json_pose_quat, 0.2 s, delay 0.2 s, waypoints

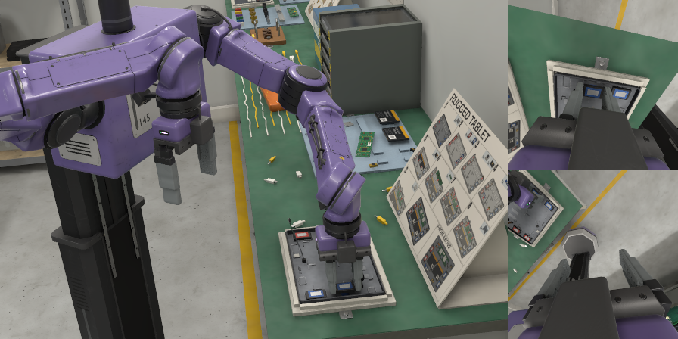R 369 -249 333, 0 0 -100, 0 -100 0, 94. L 543 -45 39, 1 1 -100, -84 -55 -1, 37. Base. Camera 1003 -1065 882, -47 75 -46, 87 49 -8
{"right": {"position": [0.369, -0.249, 0.333], "rotation": [0.001, -1.000, -0.001, -0.001], "gripper": 0.094}, "left": {"position": [0.543, -0.045, 0.039], "rotation": [0.005, -0.880, 0.474, -0.002], "gripper": 0.037}, "base": [0.000, 0.000, 0.000]}

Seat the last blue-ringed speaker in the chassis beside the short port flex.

{"right": {"position": [0.369, -0.248, 0.333]}, "left": {"position": [0.542, -0.043, 0.029], "rotation": [0.002, -0.880, 0.475, 0.000], "gripper": 0.033}}
